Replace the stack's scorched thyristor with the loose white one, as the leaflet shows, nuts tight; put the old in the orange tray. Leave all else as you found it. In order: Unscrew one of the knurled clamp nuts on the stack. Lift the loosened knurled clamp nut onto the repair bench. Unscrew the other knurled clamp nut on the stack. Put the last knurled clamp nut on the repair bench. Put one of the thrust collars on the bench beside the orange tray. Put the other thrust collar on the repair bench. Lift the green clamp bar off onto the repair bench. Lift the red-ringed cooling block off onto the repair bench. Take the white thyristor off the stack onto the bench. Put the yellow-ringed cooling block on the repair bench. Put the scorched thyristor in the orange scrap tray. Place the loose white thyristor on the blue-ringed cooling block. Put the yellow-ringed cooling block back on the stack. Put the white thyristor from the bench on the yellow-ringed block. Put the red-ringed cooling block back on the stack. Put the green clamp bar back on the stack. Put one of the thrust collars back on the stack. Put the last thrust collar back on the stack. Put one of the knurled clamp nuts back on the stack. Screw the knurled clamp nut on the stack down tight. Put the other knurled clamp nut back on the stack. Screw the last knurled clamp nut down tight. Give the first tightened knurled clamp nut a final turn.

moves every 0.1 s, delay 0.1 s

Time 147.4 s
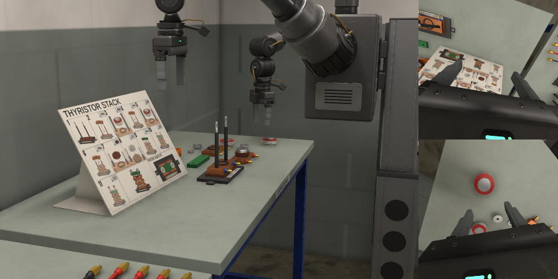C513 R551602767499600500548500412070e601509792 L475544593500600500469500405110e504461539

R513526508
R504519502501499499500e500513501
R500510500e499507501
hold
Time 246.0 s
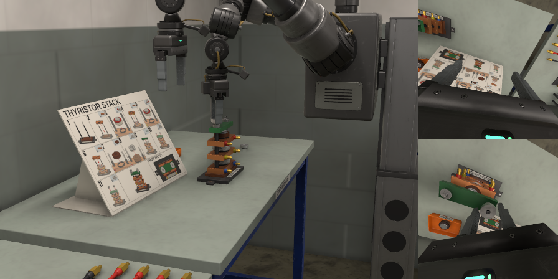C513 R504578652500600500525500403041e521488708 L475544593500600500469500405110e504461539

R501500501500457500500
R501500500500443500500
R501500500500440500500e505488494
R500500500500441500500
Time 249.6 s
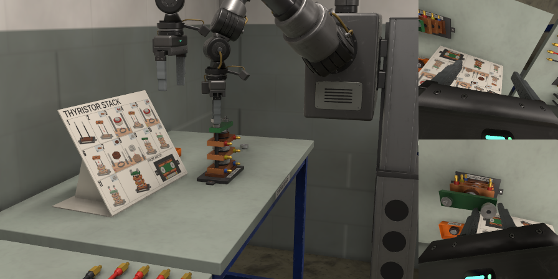C513 R504578653500600500506500400041e531467694 L475544593500600500469500405110e504461539

R500500500500523500500
R500500500500544500500
R500500500500557500500
R500500500500559500493
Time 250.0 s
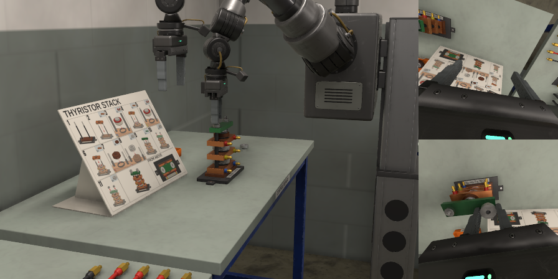C513 R504578652500600500468500405033e530469696 L475544593500600500469500405110e504461539

R500500500500559500504e494509508
R500500500500559500500
R500500500500560500500
R500500500500560500500
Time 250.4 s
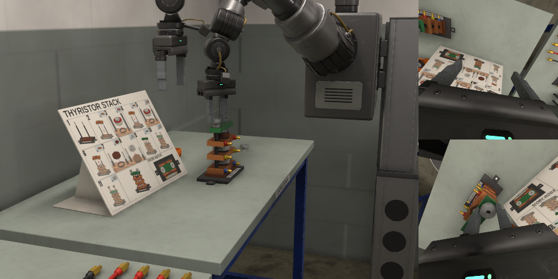C513 R504578652500600500409500458033e527472699 L475544593500600500469500405110e504460539

R500500500500560500500
R500500500500560500500e495510507
R500500500500560500500
R500500500500560500500
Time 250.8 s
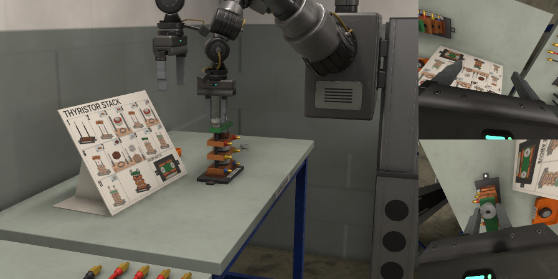C513 R504578652500600500407500537033e525477702 L475544593500600500469500405110e504461539

R500500500500560500500
R500500500500560500500e496511506
R500500500500560500500
R500500500500560500500
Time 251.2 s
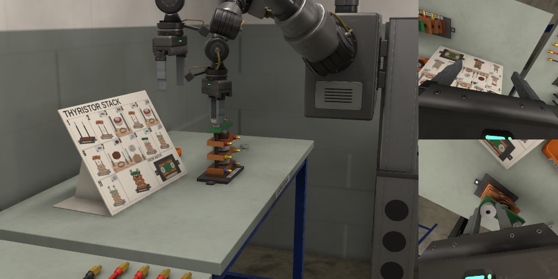C513 R504578652500600500463500593033e523482705 L475544593500600500469500405110e504461538

R500500500500560500500
R500500500500559500500e496510505
R500500500500560501500
R500500500500560501500e498506503
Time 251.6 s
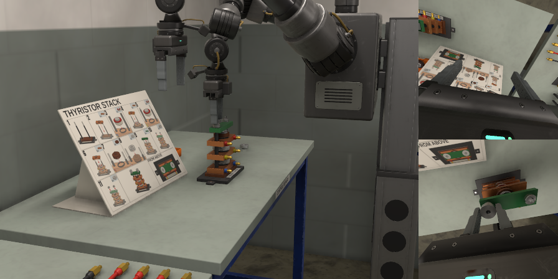C513 R504578652500600500541500591033e521486707 L475544593500600500469500405110e504461539

R500500500500560500500e500501501
R500500500500560500500e500500501
R500500500500559500500e501498500
R500500500500560500500e501498500
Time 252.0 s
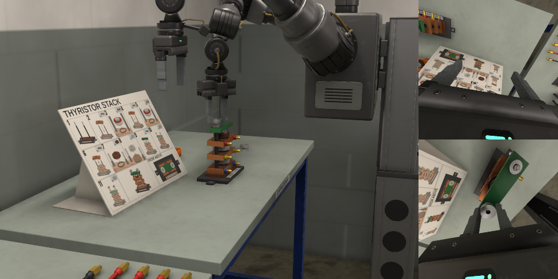C513 R504578652500600500595500532033e521488707 L475544593500600500469500405110e504461539

R500500500500559500500
R500500500500560500500e500500501
R500500500500559500500e500499500
R500500500500560500500
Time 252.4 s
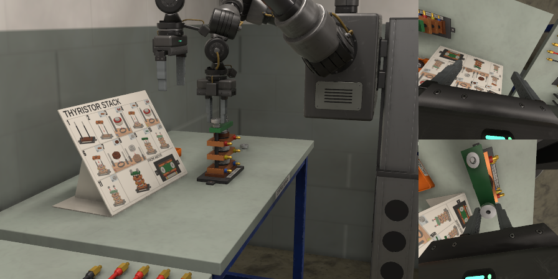C513 R504579652500600500589500454033e521488708 L475544593500600500469500405110e504461539

R500500500500559500500e498507503
R500500500500557500510e499504501
R500500500500538500508
hold
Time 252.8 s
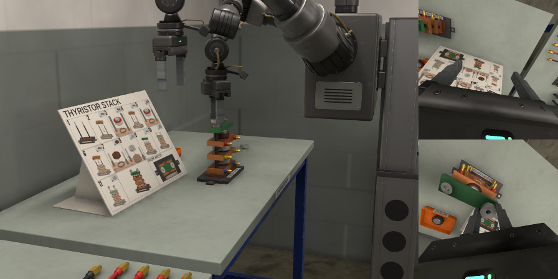C513 R504579652500600500531500405039e520489708 L475544593500600500469500405110e504461539

hold
R501500500500496500500
R501500501500478500500
R501500500500457500500e503489497
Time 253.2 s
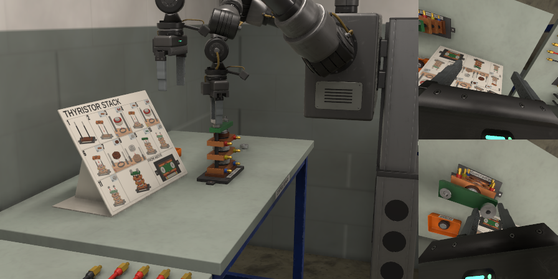C513 R504579652500600500529500404041e520490708 L475544593500600500469500405110e504461539

R500500500500445500500
R500500500500442500500
R500500500500442500500
R500500500500442500500e505487495
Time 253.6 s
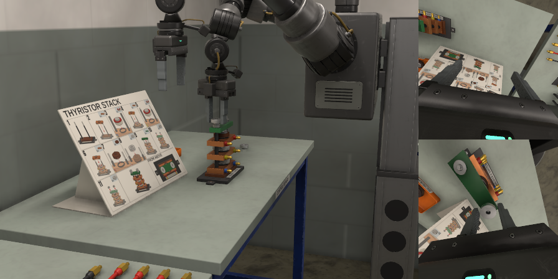C513 R504579652500600500585500448041e521486707 L475544592500600500469500405110e504460539

R500500501500441500500
R501499500500442500500
R501499500500442500500e505488495
R500500500500442500500
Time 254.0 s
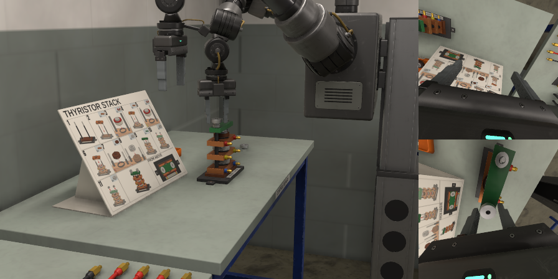C513 R504579652500600500597500524041e523481705 L475544593500600500469500405110e504461539

R499500500500442500500
R500500500500442500500e506488493
R500499500500442500500
R501499501500442500500
